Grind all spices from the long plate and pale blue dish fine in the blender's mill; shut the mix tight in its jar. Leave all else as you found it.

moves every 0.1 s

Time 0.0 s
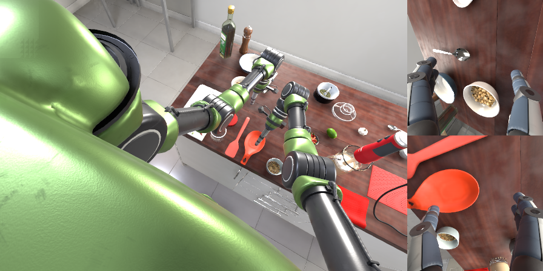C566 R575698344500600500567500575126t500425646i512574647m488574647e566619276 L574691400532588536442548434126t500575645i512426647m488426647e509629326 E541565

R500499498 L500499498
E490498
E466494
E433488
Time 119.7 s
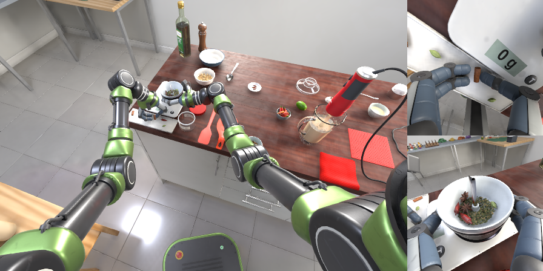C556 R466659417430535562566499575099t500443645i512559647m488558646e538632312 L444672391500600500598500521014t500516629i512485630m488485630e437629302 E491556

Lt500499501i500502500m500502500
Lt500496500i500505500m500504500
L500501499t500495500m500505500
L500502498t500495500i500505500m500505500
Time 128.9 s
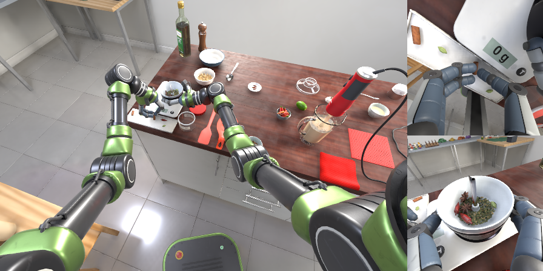C556 R466659417430535562566500575099t500443645i512559647m488558646e538632312 L444666391500600500598500521002t500513641i512493636m488493636e437628302 E491556

Lm500499502
Lt500503502i500499502m500498502
Lt500503502i500499502
Lt500503502i500498502m500498502
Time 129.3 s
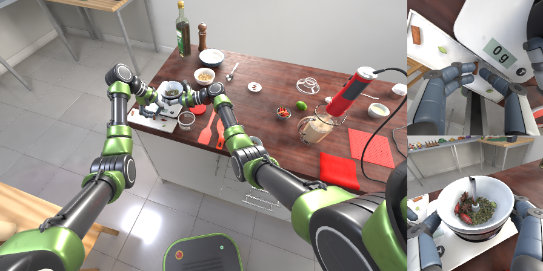C556 R466659417430535562566500575099t500443645i512559647m488558646e538632312 L444666391500600500598500521007t500516644i512492639m488492638e437628302 E491556

Lt500503502i500498502
Li500498502m500498502
hold
Li500498502m500498502
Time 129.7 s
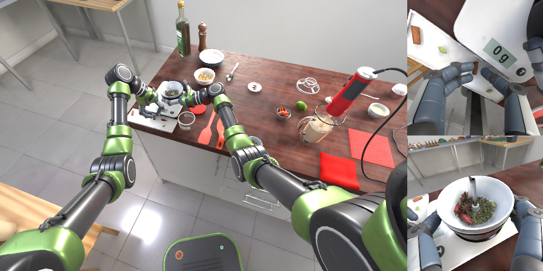C556 R466659417430535562566500575099t500443645i512559647m488558646e538632312 L444666391500600500598500521012t500518645i512490641m488490640e437628302 E491556

hold
Li500498502m500498502
Li500498502
Lm500498502
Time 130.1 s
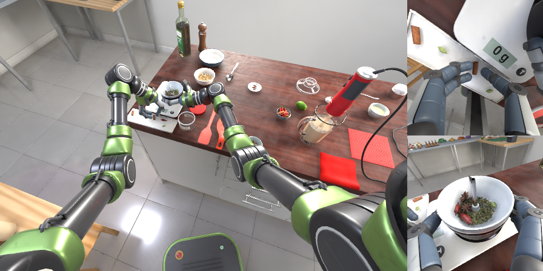C556 R466659417430535562566500575099t500443645i512559647m488558646e538632312 L444666391500600500598500521014t500519645i512487643m488488642e437628302 E491556

Li500498501
Li500498501m500498501
Li500498501m500498501
Li500498501m500498501
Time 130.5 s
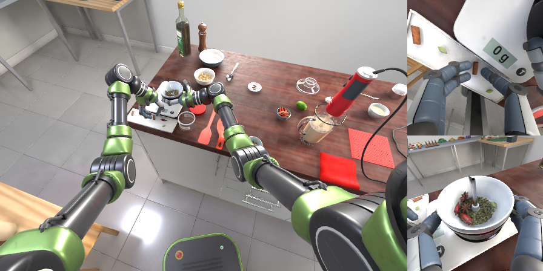C556 R466659417430535562566500575099t500443645i512559647m488558646e538632312 L444666391500600500598500521016t500519645i512485644m488485644e437628302 E491556

Li500498501
Li500499501m500499501
Li500499501m500499501
Li500499501m500499501
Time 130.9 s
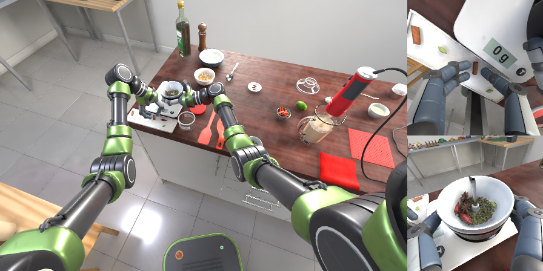C556 R466659417430535562566499575099t500443645i512559647m488558646e538632312 L444666391500600500598500521018t500519645i512484645m488484645e437628302 E491556

Li500499501m500498501
Li500499501m500498501
Li500499501
hold
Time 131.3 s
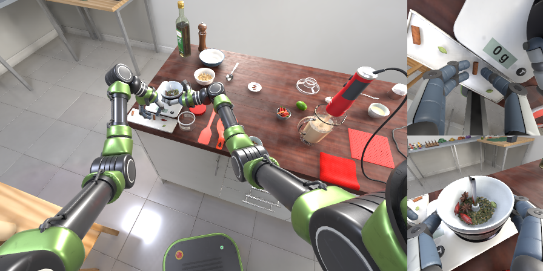C556 R466659417430535562566500575099t500443645i512559647m488558646e538632312 L444666391500600500598500521019t500519645i512482646m488482646e437628302 E491556

hold
hold
hold
hold
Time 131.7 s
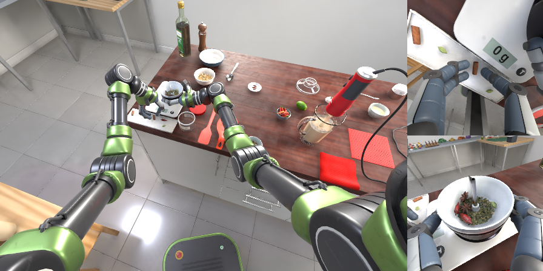C556 R466659417430535562566500575099t500443645i512559647m488558646e538632312 L444666391500600500598500521020t500519645i512482647m488482646e437628302 E491556

hold
hold
hold
hold
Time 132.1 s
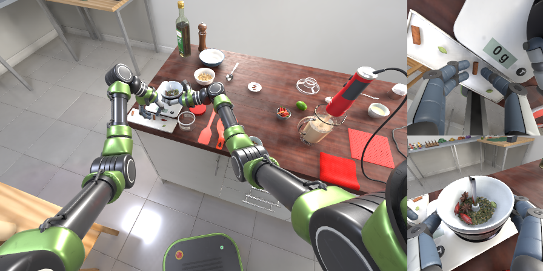C556 R466659417430535562566500575099t500443645i512559647m488558646e538632312 L444666391500600500598500521020t500519645i512482647m488482646e437628302 E491556

hold
hold
hold
hold
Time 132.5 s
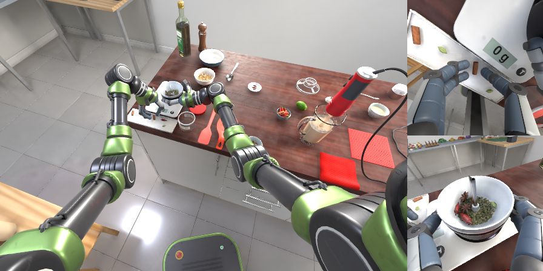C556 R466659417430535562566500575099t500443645i512559647m488558646e538632312 L444666391500600500598500521020t500519645i512482647m488482646e437628302 E491556

L500501498
L499503498
L499506498
L499506498
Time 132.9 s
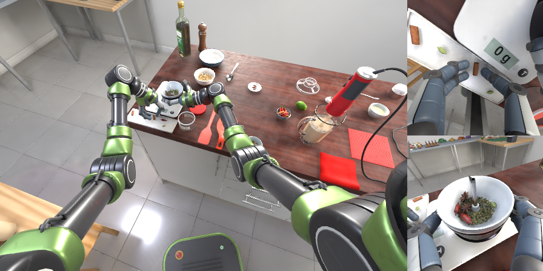C556 R466659417430535562566500575099t500443645i512559647m488558646e538632312 L444667391500600500598500521020t500519645i512482647m488482646e437628302 E491556

hold
L500502498
hold
hold
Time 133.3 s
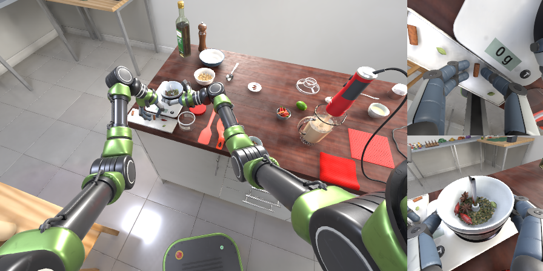C556 R466659417430535562566499575099t500443645i512559647m488558646e538632312 L443668390500600500598500521019t500519645i512482647m488482646e437628302 E491556

hold
hold
hold
L501500498
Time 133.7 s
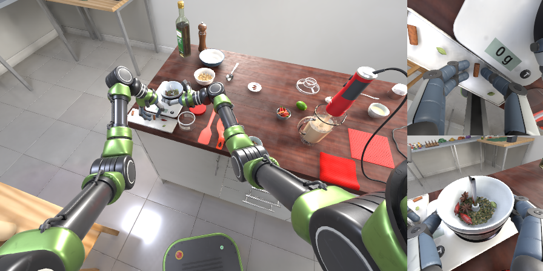C556 R466659417430535562566499575099t500443645i512559647m488558646e538632312 L443668391500600500598500521019t500519645i512482647m488482646e437628302 E491556

Lt500501500
L502501498t500501501
Lt500502501
Lt500502502
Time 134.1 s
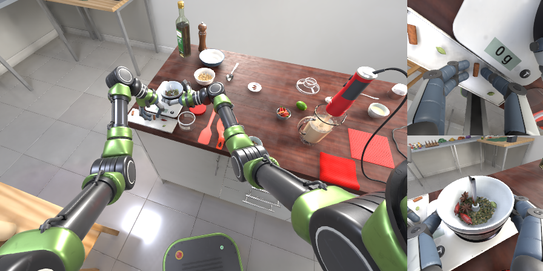C556 R466659417430535562566499575099t500443645i512559647m488558646e538632312 L444668390500600500598500521019t500518645i512482647m488482646e437629302 E491556

Lt500503502
Lt500504502
Lt500505501
Lt500502501i500503501m500503501
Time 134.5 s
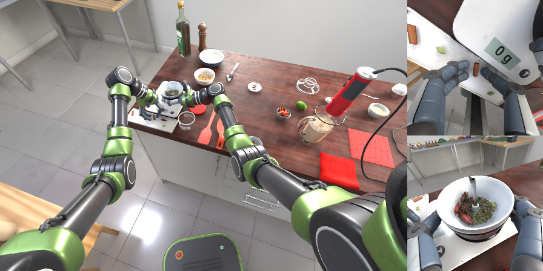C556 R466659417430535562566499575099t500443645i512559647m488558646e538632312 L444668391500600500598500521019t500518646i512482647m488482646e437629302 E491556

Lt500496500i500507498m500507498
Lt500493498
Li500507498m500507498
Li500506497m500506497
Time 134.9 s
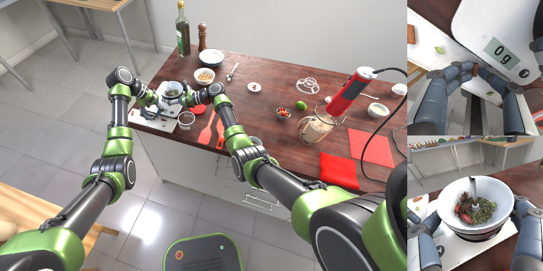C556 R466659417430535562566500575099t500443645i512559647m488558646e538632312 L444668390500600500598500521006t500513644i512489645m488489645e437629302 E491556

L499500498t500497499i500506497m500506497
Lt500496499i500506497m500506497
Li500506497m500506497
Lt500495499i500506497m500506497
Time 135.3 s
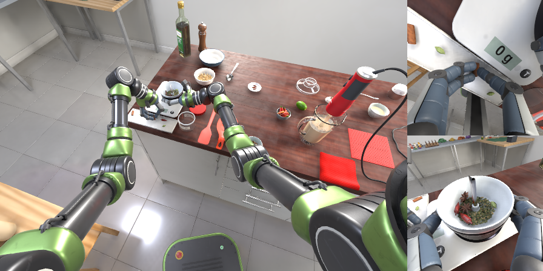C556 R466659417430535562566499575099t500443645i512559647m488558646e538632312 L444668390500600500598500521001t500512644i512494642m488494642e437629302 E491556

Lt500495498i500506497m500506497
Lt500494498
hold
Lm500504499
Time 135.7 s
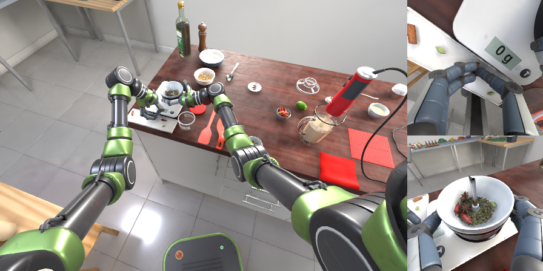C556 R466659417430535562566499575099t500443645i512559647m488558646e538632312 L444668390500600500598500521000t500511644i512495642m488495641e437629302 E491556

hold
hold
hold
L500500498500501500500
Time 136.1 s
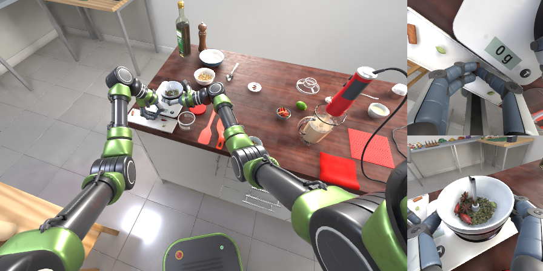C556 R466659417430535562566499575099t500443645i512559647m488558646e538632312 L444668390500600500598500521000t500511644i512495642m488495642e437629302 E491556

L500500497500503500500
L500500496500506500500
L499500494500508500500
L498500492500510500500
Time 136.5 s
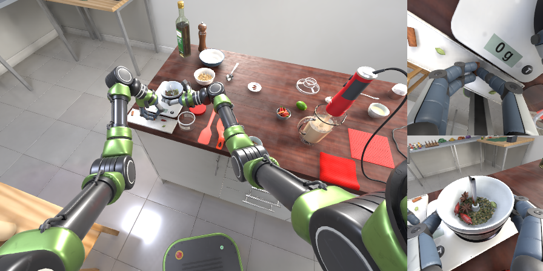C556 R466659417430535562566500575099t500443645i512559647m488558646e538632312 L443668390500600500599500516000t500511644i512495642m488495642e436628302 E491556

L498500491500512500500
L498501491500512500500i500502499
L498501492500511500500i500502499m500501500
Lt500497499
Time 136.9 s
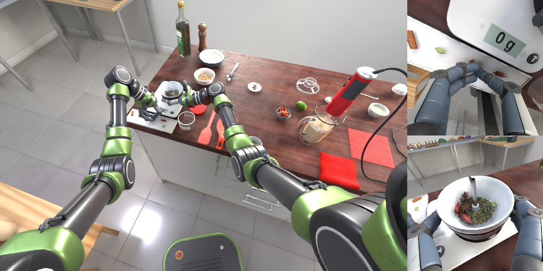C556 R466659417430535562566500575099t500443645i512559647m488558646e538632312 L443668387500600500600500502000t500508643i512498640m488497641e436628302 E491556

Lm500500501
Lt500495498m500502499
Lt500495498
Lt500495498
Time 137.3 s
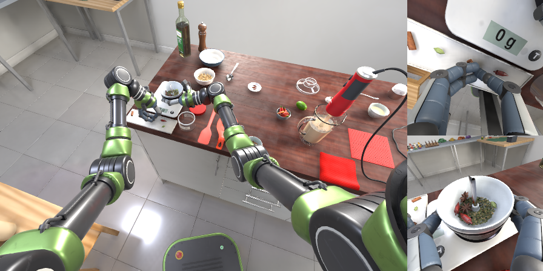C556 R466659417430535562566500575099t500443645i512559647m488558646e538632312 L443668387500600500600500500000t500506642i512498640m488497641e436628302 E491556

Lt500495498
hold
L500499499
hold
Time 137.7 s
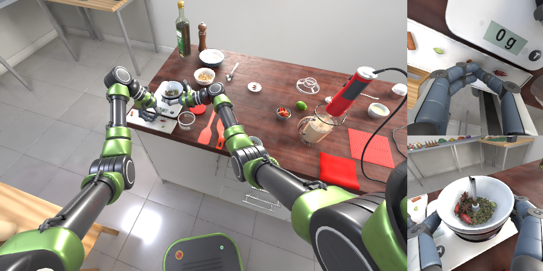C556 R466659417430535562566499575099t500443645i512559647m488558646e538632312 L443668387500600500600500500000t500506642i512498640m488497641e436628302 E491556

L500498499500499500500t500511492i500482492m500483491
L500494499500496500500t500517489i500482493m500482492
L500492499500490500500m500484494
L500493499500484500500t500511494i500489496m500489496
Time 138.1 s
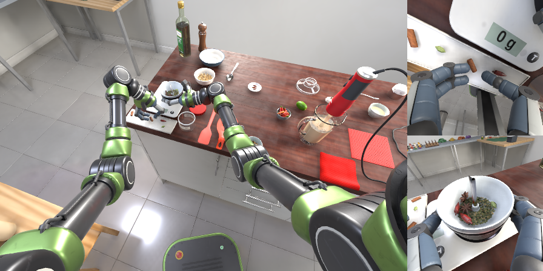C556 R466659417430535562566500575099t500443645i512559647m488558646e538632311 L442666387500600500600500506022t500521632i512482633m488481633e436629301 E491556

L500495499500479500500t500505496m500495497
L500497500500476500500t500502498
L500498500500475500500
L500498500500475500500
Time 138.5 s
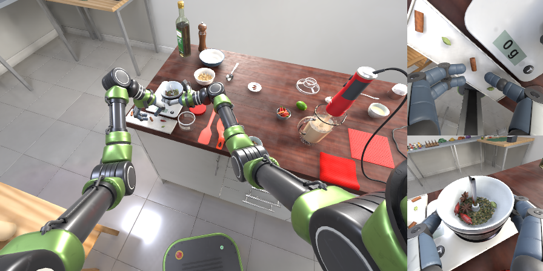C556 R466659417430535562566499575099t500443645i512559647m488558646e538632312 L442666387500600500596500529029t500524630i512477631m488478630e436632299 E491556

L500498501501475500500
L500498500501475500500
L500498500501475500500
L500498500500475501500
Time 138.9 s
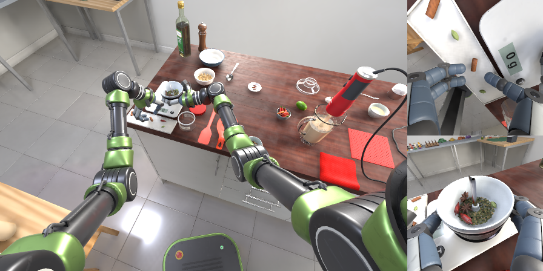C556 R466659417430535562566500575099t500443645i512559647m488558646e538632312 L442665387500600500582500557029t500524630i512477631m488478630e437635295 E491556

L500498500500479500500
L500498500500486500500
hold
hold
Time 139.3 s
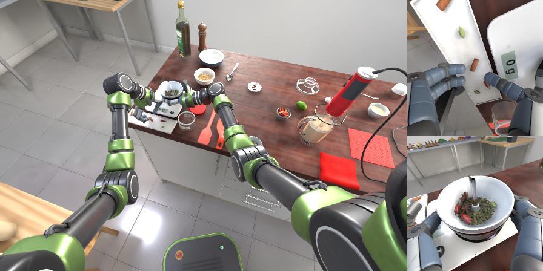C556 R466659417430535562566500575099t500443645i512559647m488558646e538632312 L442665388500600500572500569029t500524630i512477631m488478630e438636294 E491556

hold
hold
hold
hold
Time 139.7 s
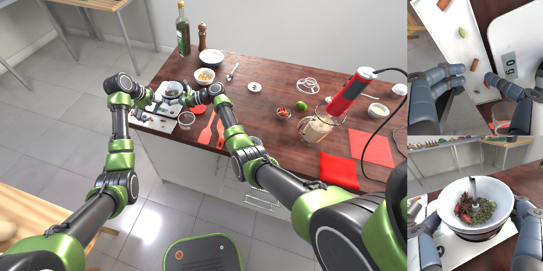C556 R466659417430535562566499575099t500443645i512559647m488558646e538632312 L442665388500600500572500569029t500524630i512477631m488478630e438636293 E491556

hold
hold
hold
hold
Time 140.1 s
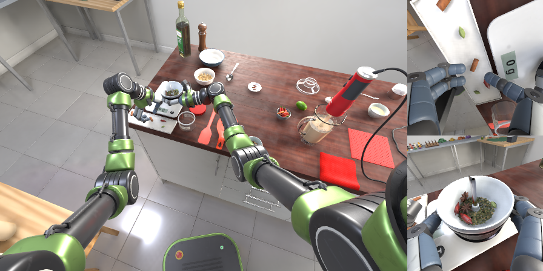C556 R466659417430535562566499575099t500443645i512559647m488558646e538632312 L442665388500600500572500569029t500524630i512477631m488478630e438636293 E491556

hold
hold
hold
hold
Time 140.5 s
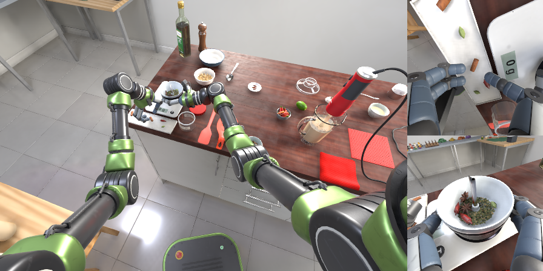C556 R466659417430535562566500575099t500443645i512559647m488558646e538632312 L442665388500600500572500569029t500524630i512477631m488478630e438636293 E491556

hold
hold
hold
hold
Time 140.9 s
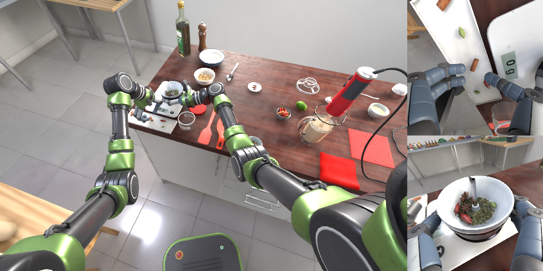C556 R466659417430535562566500575099t500443645i512559647m488558646e538632312 L442665388500600500572500569029t500524630i512477631m488478630e438636293 E491556

hold
hold
hold
hold
